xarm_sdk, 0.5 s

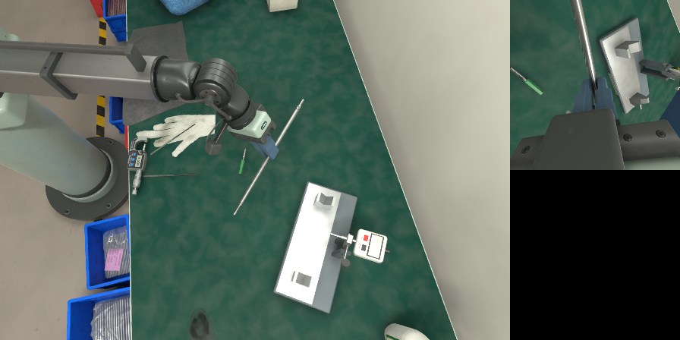R 409 893 160, 30 42 -86, 57 64 51, 9. Camera 685 824 781, -35 4 -93, 17 99 -2
arm.set_servo_cartesian([409.2, 892.7, 159.8, 149.4, -2.8, 139.9])
arm.set_gripper_position(81)

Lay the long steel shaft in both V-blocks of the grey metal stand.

arm.set_servo_cartesian([531.3, 882.7, 154.5, 139.3, -0.4, 149.4])
arm.set_gripper_position(0)
